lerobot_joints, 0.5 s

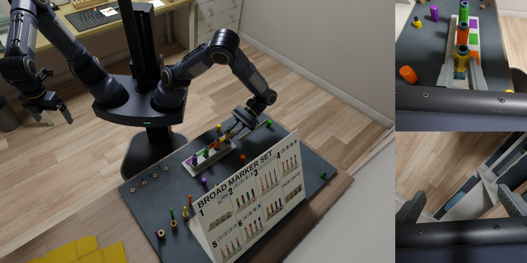R joints -29 8 -16 100 -18 78 18, 390 -200 1077, 0 0 -100, 0 100 0, 110. L joints 37 29 -51 103 58 96 21, 289 458 942, 60 -63 -50, -73 -69 0, 19. Torso joints 494. Base. Camera 905 366 1726, -62 -4 -78, -9 100 2
{"right_j1.pos": -29.0, "right_j2.pos": 7.7, "right_j3.pos": -15.5, "right_j4.pos": 100.4, "right_j5.pos": -17.9, "right_j6.pos": 77.8, "right_j7.pos": 18.2, "right_grip.pos": 100, "left_j1.pos": 36.9, "left_j2.pos": 28.9, "left_j3.pos": -51.4, "left_j4.pos": 102.6, "left_j5.pos": 58.2, "left_j6.pos": 95.6, "left_j7.pos": 21.1, "left_grip.pos": 18, "t1.pos": 494.3, "forward.pos": 0.0, "left.pos": 0.0, "turn_left.pos": 0.0}

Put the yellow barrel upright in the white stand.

{"right_j1.pos": -29.0, "right_j2.pos": 7.7, "right_j3.pos": -15.5, "right_j4.pos": 100.4, "right_j5.pos": -17.9, "right_j6.pos": 77.7, "right_j7.pos": 18.2, "right_grip.pos": 100, "left_j1.pos": 38.0, "left_j2.pos": 30.6, "left_j3.pos": -50.6, "left_j4.pos": 102.6, "left_j5.pos": 59.0, "left_j6.pos": 95.2, "left_j7.pos": 19.6, "left_grip.pos": 15, "t1.pos": 494.4, "forward.pos": 0.1, "left.pos": -0.1, "turn_left.pos": 0.0}
